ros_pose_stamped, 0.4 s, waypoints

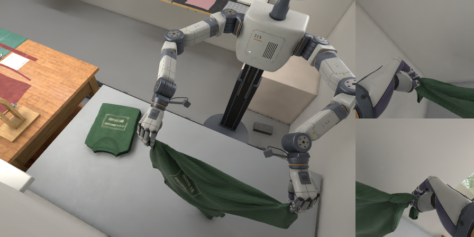R 847 -243 517, 48 6 -88, 87 11 48, 1, tips 13 36 125, 21 52 126, 2 53 127, -13 48 122, -27 49 109. L 830 309 517, 42 24 -87, -76 -44 -48, 0, tips 16 -37 125, 21 -52 126, 9 -51 126, -13 -47 122, -28 -49 109. Base. Camera 1159 -1 1299, -50 -22 -84, -45 89 4
right_pose: {position: {x: 0.8473, y: -0.2433, z: 0.5167}, orientation: {x: 0.641, y: 0.726, z: 0.186, w: 0.166}}
right_gripper: {position: 0.0013}
right_thumb: {thumb_x: 0.0131, thumb_y: 0.0361, thumb_z: 0.1246}
right_index: {index_x: 0.0215, index_y: 0.0516, index_z: 0.1261}
right_middle: {middle_x: 0.0025, middle_y: 0.0530, middle_z: 0.1267}
right_ring: {ring_x: -0.0127, ring_y: 0.0476, ring_z: 0.1223}
right_little: {little_x: -0.0275, little_y: 0.0490, little_z: 0.1092}
left_pose: {position: {x: 0.8302, y: 0.3085, z: 0.5174}, orientation: {x: -0.838, y: 0.485, z: -0.125, w: 0.217}}
left_gripper: {position: 0.0000}
left_thumb: {thumb_x: 0.0163, thumb_y: -0.0374, thumb_z: 0.1252}
left_index: {index_x: 0.0211, index_y: -0.0516, index_z: 0.1260}
left_middle: {middle_x: 0.0086, middle_y: -0.0513, middle_z: 0.1259}
left_ring: {ring_x: -0.0126, ring_y: -0.0469, ring_z: 0.1215}
left_little: {little_x: -0.0279, little_y: -0.0492, little_z: 0.1091}
base: {forward: 0.0000, left: 0.0000, turn_left: 0.000}

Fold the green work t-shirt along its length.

right_pose: {position: {x: 0.8094, y: -0.2448, z: 0.4730}, orientation: {x: 0.645, y: 0.727, z: 0.177, w: 0.155}}
right_gripper: {position: 0.0000}
right_thumb: {thumb_x: 0.0207, thumb_y: 0.0791, thumb_z: 0.1006}
right_index: {index_x: 0.0183, index_y: 0.0262, index_z: 0.1132}
right_middle: {middle_x: 0.0048, middle_y: 0.0385, middle_z: 0.1191}
right_ring: {ring_x: -0.0125, ring_y: 0.0470, ring_z: 0.1220}
right_little: {little_x: -0.0274, little_y: 0.0490, little_z: 0.1092}
left_pose: {position: {x: 0.7923, y: 0.3080, z: 0.4730}, orientation: {x: -0.841, y: 0.487, z: -0.118, w: 0.207}}
left_thumb: {thumb_x: 0.0212, thumb_y: -0.0807, thumb_z: 0.1004}
left_index: {index_x: 0.0185, index_y: -0.0255, index_z: 0.1133}
left_middle: {middle_x: 0.0047, middle_y: -0.0379, middle_z: 0.1184}
left_ring: {ring_x: -0.0126, ring_y: -0.0469, ring_z: 0.1211}
base: {forward: -0.0001, left: 0.0001, turn_left: 0.001}
